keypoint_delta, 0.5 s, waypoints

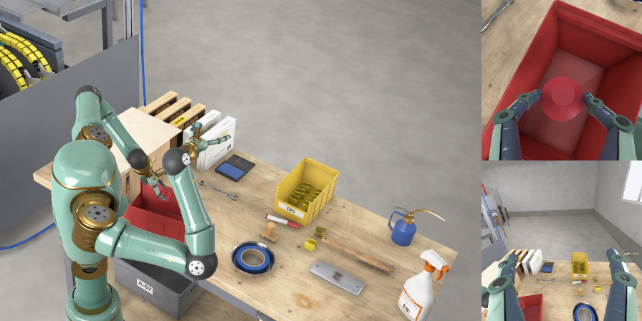R 9 869 1250, 44 7 90, 90 -1 -44, 83, tips 0 -50 96, 0 49 97. L -132 1357 1550, 53 85 1, 3 0 -100, 37, tips 0 24 96, 0 -23 97. Camera 1498, 6 61 79, 100 -10 0

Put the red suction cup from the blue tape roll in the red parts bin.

R500500500501500500501500500 L514564500473514515474513485t500492498i500511498
